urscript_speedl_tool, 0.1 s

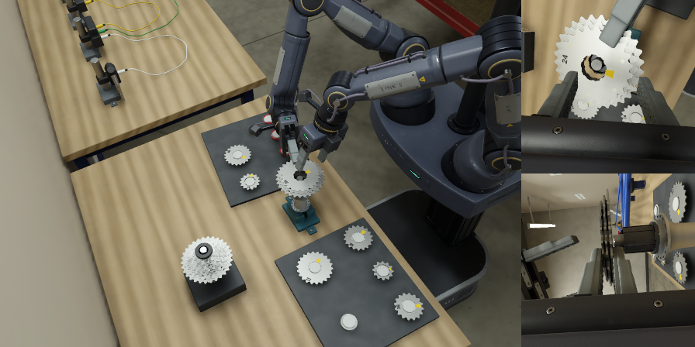R 15 942 773, 16 0 -99, 0 100 1, 10. L 52 899 739, -29 95 -6, 78 28 56, 64. Base. Camera 1123, -6 78 62, 100 8 0

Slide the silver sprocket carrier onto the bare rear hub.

speedl(in_tool([0.000, 0.000, 0.000, 0.00, 0.00, 0.00]), a=5) # right
rq_move(255) # right
speedl(in_tool([0.007, -0.022, -0.002, 0.12, 0.28, -0.60]), a=5) # left
rq_move(107) # left
set_base([0.000, 0.000, 0.00])
